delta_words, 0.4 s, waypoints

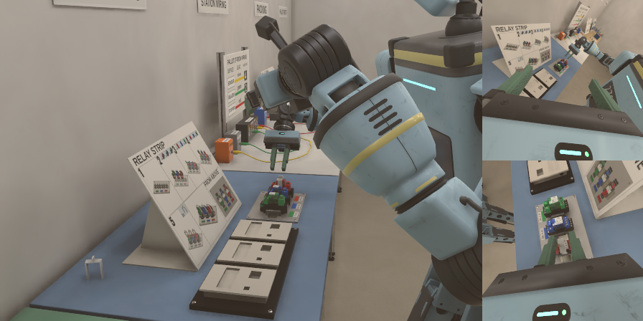R 105 431 1410, -19 71 -67, -96 -1 27, 25. L 68 116 797, -11 34 93, 93 -29 22, 110. Base. Camera 542, -1 28 96, 100 3 0

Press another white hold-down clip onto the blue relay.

R left 58 up 14 away 16 tipnear 1 cw 15 tipleft 1 open 28 L right 0 B500500500
